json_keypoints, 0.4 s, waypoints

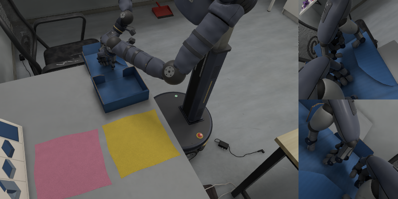R 430 -191 815, 12 3 -99, 97 21 12, 21, tips 16 22 106, 17 72 108, 6 44 75, -10 40 66, -21 39 60. L 443 -98 819, -1 4 -100, -22 97 4, 28, tips 15 -25 125, 21 -68 126, 4 -68 125, -13 -69 121, -28 -70 109. Base. Camera 621 798 1633, -27 -58 -77, -93 36 6
{"right": {"points": [416.2, -194.3, 933.9, 410.0, -195.4, 812.3, 450.2, -186.9, 817.2], "thumb": [16.2, 21.8, 106.2], "index": [16.6, 72.4, 107.7], "middle": [6.3, 44.0, 74.5], "ring": [-9.8, 40.2, 66.0], "little": [-21.4, 38.9, 59.6]}, "left": {"points": [444.8, -103.3, 938.5, 438.1, -74.8, 819.7, 448.7, -121.6, 817.6], "thumb": [14.6, -25.2, 124.8], "index": [20.8, -68.2, 125.7], "middle": [3.8, -68.3, 125.3], "ring": [-12.7, -69.1, 121.1], "little": [-27.8, -70.4, 108.9]}, "base": [0.0, 0.0, 0.000]}

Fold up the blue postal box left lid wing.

{"right": {"points": [422.0, -194.2, 923.9, 415.3, -195.3, 802.3, 456.2, -186.6, 807.2], "thumb": [17.2, 20.8, 107.2], "index": [16.4, 72.3, 107.7], "middle": [6.3, 44.0, 75.2], "ring": [-9.7, 40.3, 65.1], "little": [-21.2, 39.0, 59.4]}, "left": {"points": [446.1, -102.0, 925.9, 438.4, -68.5, 808.0, 449.9, -118.8, 804.3], "thumb": [14.3, -24.4, 124.3], "index": [20.4, -76.2, 127.1], "middle": [3.9, -68.4, 125.7], "ring": [-12.6, -69.1, 121.1], "little": [-27.7, -70.3, 109.2]}}
